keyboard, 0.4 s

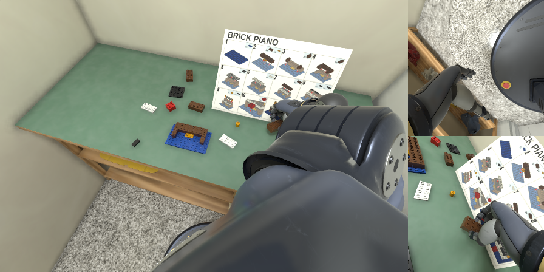R 267 568 407, 1 100 0, -41 1 91, 14, tips 15 27 124, 15 67 125, 6 45 63, -10 42 56, -22 42 51. L -184 976 -268, 65 66 -38, 69 -72 -8, 96, tips 15 12 123, 21 -106 124, 4 -106 125, -13 -107 122, -28 -104 102. Base. Head -43 58. Camera 1435, 0 85 53, 100 0 0

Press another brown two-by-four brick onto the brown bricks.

R> a91 r6 w15 q12 x14
